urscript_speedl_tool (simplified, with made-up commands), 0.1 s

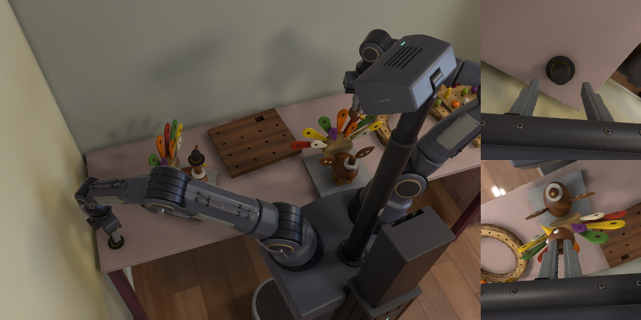R 349 961 941, 0 100 1, -100 0 -1, 7. L -415 1243 667, 0 100 0, 71 0 -71, 56. Base. Camera 1318, 0 79 61, 100 0 0

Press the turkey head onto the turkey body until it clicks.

right: speedl(in_tool([0.078, -0.027, 0.102, 0.09, 0.05, 0.72]), a=5)
right: rq_move(255)
left: speedl(in_tool([0.000, 0.000, 0.000, 0.00, 0.00, 0.00]), a=5)
left: rq_move(126)
set_base([0.000, 0.000, 0.00])
